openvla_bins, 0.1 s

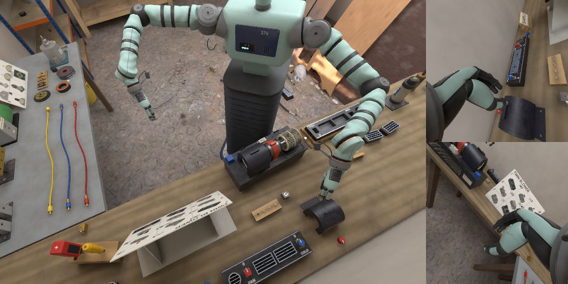R -291 -133 1009, 8 54 84, 49 71 -51, 39, tips 13 13 104, 17 65 106, 3 65 106. L 396 180 786, 4 62 78, 35 -74 57, 22, tips 12 -22 105, 18 -56 105, 3 -57 105. Base. Camera 992, -8 -54 -84

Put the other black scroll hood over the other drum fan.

128 128 128 128 128 128 125 128 128 128 128 128 128 128 128 128 135 137 132 129 115 107 67 128 128 128 128 128 128 128 128 128 128 128 128
